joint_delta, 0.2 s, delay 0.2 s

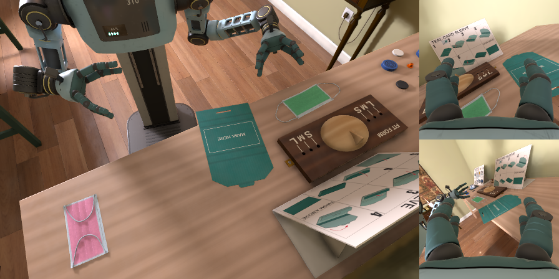R joints -6 16 6 144 87 -72 73, 363 -70 220, 32 94 -6, 87 -32 -36, 112, tips 19 -66 131, 19 66 131, -19 66 131, -19 -66 131. L joints -30 0 71 135 103 -67 15, 320 442 171, 98 -17 -7, -18 -92 -34, 112, tips 19 66 131, 19 -66 131, -19 -66 131, -19 66 131. Torso joints 608. Base. Camera 872 81 716, -51 12 -85, 23 97 0

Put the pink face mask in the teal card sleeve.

R498500503501503499499500 L499498501502501499500500 B530555600
